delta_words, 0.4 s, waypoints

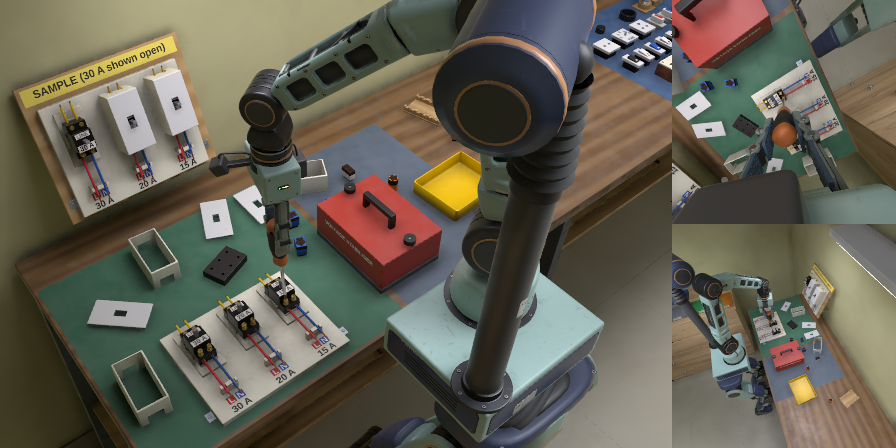R -92 895 852, 0 100 0, 39 0 -92, 32. Base. Camera 1920, 0 71 70, 100 -1 0

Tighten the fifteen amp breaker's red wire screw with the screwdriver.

R right 2 up 1 near 4 ccw 50 close 32
